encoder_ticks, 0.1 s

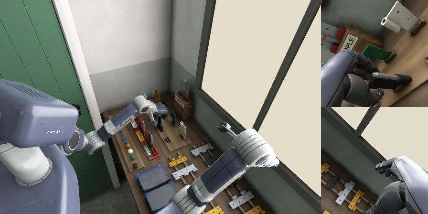R joints -10 68 15 87 -15 -115 -11, 582 -199 1170, 0 0 -100, 100 0 0, 96, tips 15 -12 123, 21 106 124, 4 106 125, -13 107 122, -28 104 102. L joints 48 39 -46 90 16 -74 -11, 581 353 947, 10 33 -94, -99 16 -5, 20, tips 15 -29 124, 24 -65 125, 6 -64 125, -10 -40 66, -21 -39 60. Torso joints 620. Base. Camera 134 -327 1749, 42 63 -66, 83 -55 0
1934,2817,2214,3035,1880,741,1921,96,15,-12,123,21,106,124,4,106,125,-13,107,122,-28,104,102,2594,2486,1521,3076,2229,1205,1921,20,15,-29,124,24,-65,125,6,-64,125,-10,-40,66,-21,-39,60,620,0,0,2048

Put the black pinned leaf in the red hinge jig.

1934,2817,2214,3036,1880,741,1921,96,15,-12,123,21,106,124,4,106,125,-13,107,122,-28,104,102,2594,2486,1521,3077,2229,1205,1922,11,15,-35,124,24,-61,125,6,-61,125,-10,-40,66,-21,-39,60,620,0,0,2048
